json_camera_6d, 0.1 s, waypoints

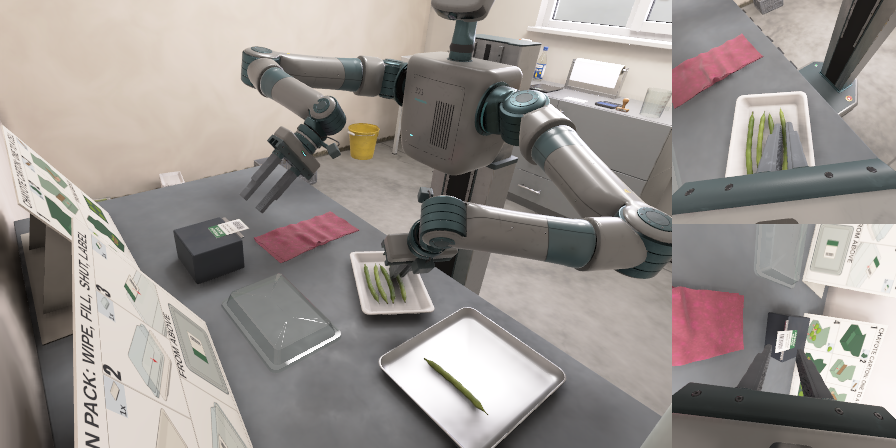R -185 -53 941, -64 76 -8, -48 -48 -73, 45. L 134 102 903, -15 41 90, 98 -6 19, 9. Base. Camera 567, 4 -86 -51
{"right": {"position": [-0.185, -0.053, 0.941], "rotation": [0.595, 0.432, -0.678, -0.482, -0.483, -0.731], "gripper": 0.045}, "left": {"position": [0.134, 0.102, 0.903], "rotation": [-0.131, -0.911, 0.391, 0.980, -0.060, 0.188], "gripper": 0.009}, "base": [0.000, 0.000, 0.000]}

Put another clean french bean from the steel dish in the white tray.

{"right": {"position": [-0.185, -0.053, 0.941], "rotation": [0.595, 0.432, -0.678, -0.482, -0.483, -0.731], "gripper": 0.045}, "left": {"position": [0.127, 0.102, 0.902], "rotation": [-0.139, -0.909, 0.393, 0.979, -0.067, 0.190], "gripper": 0.014}, "base": [0.000, 0.000, 0.000]}
